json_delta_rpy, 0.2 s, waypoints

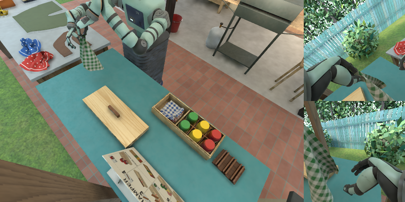R 566 -102 1006, -4 75 -66, 100 5 0, 38, tips 13 14 104, 18 64 105, 3 65 105. L 570 59 1152, 14 -21 -97, -99 0 -14, 0, tips 13 -35 104, 19 -45 105, 3 -40 104. Base. Camera 883 836 1646, -44 -33 -83, -68 73 7

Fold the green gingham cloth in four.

{"right": {"position": {"x": 3.3, "y": 6.0, "z": -4.2}, "rotation": {"roll": 2.6, "pitch": 0.7, "yaw": -2.0}, "grip": 0.35, "thumb": {"thumb_x": 0.0, "thumb_y": 8.0, "thumb_z": -1.0}, "index": {"index_x": 0.0, "index_y": -5.0, "index_z": -1.0}, "middle": {"middle_x": 0.0, "middle_y": -2.0, "middle_z": -1.0}}, "left": {"thumb": {"thumb_x": 1.3, "thumb_y": -10.5, "thumb_z": -4.1}, "index": {"index_x": -1.1, "index_y": 7.2, "index_z": -2.9}, "middle": {"middle_x": 0.3, "middle_y": 1.6, "middle_z": -0.7}}, "base": {"forward": 0.0, "left": -0.1, "turn_left": 0.0}}
